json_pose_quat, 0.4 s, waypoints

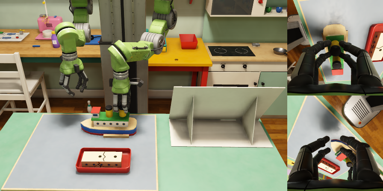R 383 -179 957, 0 0 -100, -67 74 0, 26, tips 18 -21 147, 18 21 147, -18 21 147, -18 -21 147. L 446 31 906, 1 0 -100, 99 -12 1, 19, tips 18 17 147, 18 -18 147, -18 -17 147, -18 17 147. Base. Camera 1451 144 1585, -85 -2 -52, -2 100 0
{"right": {"position": [0.383, -0.179, 0.957], "rotation": [0.001, -0.361, 0.932, 0.000], "gripper": 0.026, "thumb": [0.018, -0.021, 0.147], "index": [0.018, 0.021, 0.147], "middle": [-0.018, 0.021, 0.147], "ring": [-0.018, -0.021, 0.147]}, "left": {"position": [0.446, 0.031, 0.906], "rotation": [0.003, 0.748, 0.664, 0.002], "gripper": 0.019, "thumb": [0.018, 0.017, 0.147], "index": [0.018, -0.018, 0.147], "middle": [-0.018, -0.017, 0.147], "ring": [-0.018, 0.017, 0.147]}, "base": [0.000, 0.000, 0.000]}

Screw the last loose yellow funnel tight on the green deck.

{"right": {"thumb": [0.018, -0.022, 0.147]}, "left": {"position": [0.446, 0.031, 0.907], "rotation": [0.000, 0.393, 0.920, 0.001], "gripper": 0.018, "thumb": [0.018, 0.018, 0.147], "index": [0.018, -0.017, 0.147], "middle": [-0.018, -0.018, 0.147]}}
